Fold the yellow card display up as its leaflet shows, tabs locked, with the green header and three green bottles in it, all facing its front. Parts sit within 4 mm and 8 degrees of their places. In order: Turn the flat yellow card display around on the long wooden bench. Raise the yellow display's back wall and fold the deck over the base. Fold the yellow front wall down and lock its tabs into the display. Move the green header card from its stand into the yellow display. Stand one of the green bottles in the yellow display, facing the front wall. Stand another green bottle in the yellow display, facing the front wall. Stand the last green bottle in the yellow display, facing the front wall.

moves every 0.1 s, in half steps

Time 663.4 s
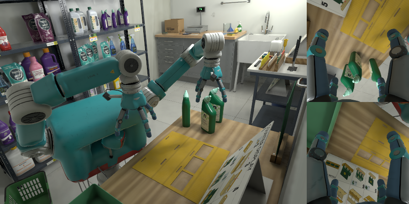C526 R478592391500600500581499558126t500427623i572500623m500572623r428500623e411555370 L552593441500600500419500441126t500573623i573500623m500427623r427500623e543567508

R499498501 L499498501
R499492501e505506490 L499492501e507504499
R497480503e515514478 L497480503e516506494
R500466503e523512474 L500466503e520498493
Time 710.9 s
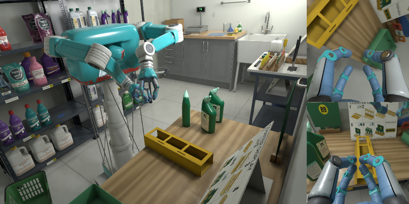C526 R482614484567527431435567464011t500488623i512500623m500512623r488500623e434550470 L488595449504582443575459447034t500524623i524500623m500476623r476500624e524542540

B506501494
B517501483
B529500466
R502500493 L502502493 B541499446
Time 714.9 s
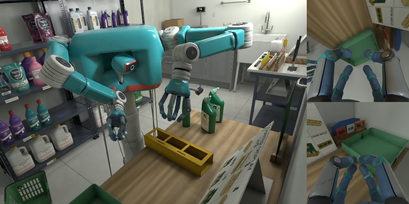C526 R454614406512528405427567510011t500488623i512500623m500512623r488500623e407550424 L512588394473587459594514467034t500524623i524500623m500476623r476500624e582538457

L631472533526438525500
L630474534526436525500
L630474534524436524500
R501498501 L630474534523436522500
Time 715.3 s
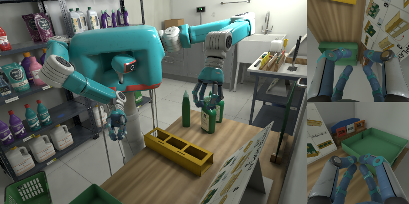C526 R454614406512527405427567510011t500488623i512500623m500512623r488500623e407550424 L541583401475590463592533519034t500524623i524500623m500476623r476500624e592531479

L630472534524434521500
L630474534524434521500
L629474532520436519500
L627476534520438517500
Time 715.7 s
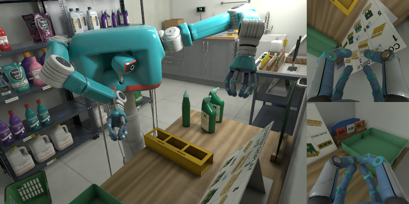C526 R454614406512527405427567510011t500488623i512500623m500512623r488500623e407550424 L570577408478592467564539566034t500524623i524500623m500476623r476500624e594524496

L628482538520440517500
L627490542518442517500
L626498548516444515500
L623504553515448514500
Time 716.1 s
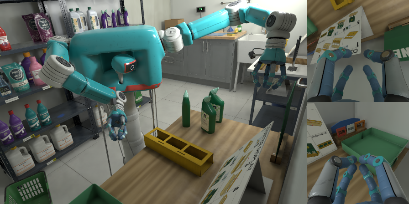C526 R454614406512527405427567510011t500488623i512500623m500512623r488500623e407550424 L598576418480594471524534591034t500524623i524500623m500476623r476500624e594520504

L619512557515452511500
L613520560514458509500
L598524555510466508500
L579522550508472506500
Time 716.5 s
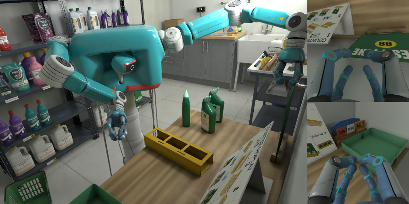C526 R454614406512527405427567510011t500488623i512500623m500512623r488500623e407550424 L622581431482595473494526596034t500524623i524500623m500476623r476500624e594520506

L560518540505480503500
L542514529503488503500
L522506515501494501500
L507500505
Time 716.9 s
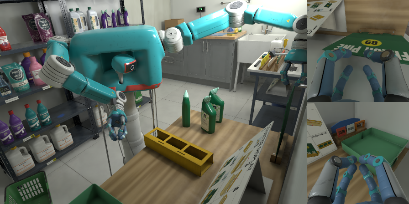C526 R454614406512527405427567510011t500488623i512500623m500512623r488500623e407550424 L630584436482595474485524596034t500524623i524500623m500476623r476500624e594521506

hold
hold
L504514502
L510532502r502500499
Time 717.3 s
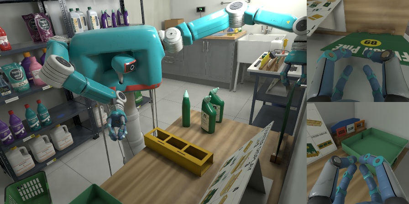C526 R454614406512527405427567510011t500488623i512500623m500512623r488500623e407550424 L630586436483595474485524596034t500524623i524500623m500476623r476500624e594522505

L510540502500498500500t500496499i494500498m500506498r507500497
L507538502t500497500i497500500m500502500r502500500
L501530501t500493497i490500496m500510496r510500496
L500522503t500500501i500500501m500499501r499500501
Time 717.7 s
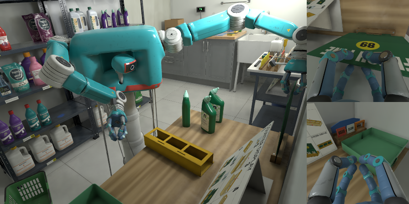C526 R454614406512527405427567510011t500488623i512500623m500512623r488500623e407550424 L632593436483595474484523596026t500520622i520500622m500480622r481500622e595525503

L499512501t500494498i492500497m500509497r508500497
Lt500503502i504500502m500496502r495500502
hold
Lt500499501i500500502m500500502r500500502
